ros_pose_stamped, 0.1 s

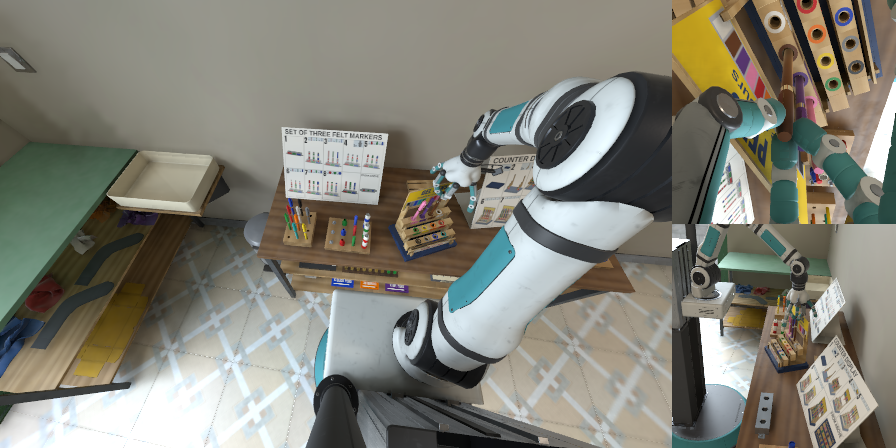R 524 -117 246, 3 6 -100, -59 81 3, 9, tips 0 -13 145, 89 -29 145, 7 10 146, -7 10 146, -89 -29 145. Base. Camera 9 193 844, 51 5 -86, 10 -99 0
pose: {position: {x: 0.5239, y: -0.1167, z: 0.2465}, orientation: {x: -0.310, y: 0.950, z: 0.022, w: 0.024}}
gripper: {position: 0.0090}
thumb: {thumb_x: 0.0000, thumb_y: -0.0125, thumb_z: 0.1453}
index: {index_x: 0.0894, index_y: -0.0287, index_z: 0.1448}
middle: {middle_x: 0.0074, middle_y: 0.0100, middle_z: 0.1461}
ring: {ring_x: -0.0072, ring_y: 0.0104, ring_z: 0.1458}
little: {little_x: -0.0893, little_y: -0.0292, little_z: 0.1449}
base: {forward: 0.0000, left: 0.0000, turn_left: 0.000}

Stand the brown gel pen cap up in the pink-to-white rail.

pose: {position: {x: 0.5242, y: -0.1164, z: 0.2406}, orientation: {x: -0.310, y: 0.950, z: 0.022, w: 0.024}}
gripper: {position: 0.0000}
thumb: {thumb_x: 0.0000, thumb_y: -0.0039, thumb_z: 0.1403}
index: {index_x: 0.0894, index_y: -0.0288, index_z: 0.1447}
middle: {middle_x: 0.0019, middle_y: 0.0033, middle_z: 0.1409}
ring: {ring_x: -0.0017, ring_y: 0.0041, ring_z: 0.1416}
little: {little_x: -0.0896, little_y: -0.0287, little_z: 0.1451}
